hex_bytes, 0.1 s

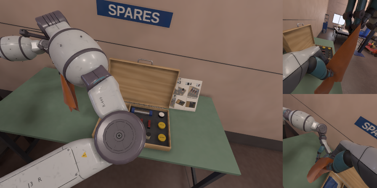R -338 400 602, -8 100 -3, -20 1 98, 0, tips 21 51 154, 30 64 155, 8 60 154. L -391 567 666, 9 71 -70, -99 -1 -13, 0, tips 20 -49 154, 31 -63 155, 8 -60 154. Base. Camera 928, 9 67 74, 99 -13 0

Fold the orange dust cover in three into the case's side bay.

7FD7EC8067FC80F89AFEE8008008008008008008008008007F57EC7D77FF7CE7FEFFF800800800800800800800800800800800800
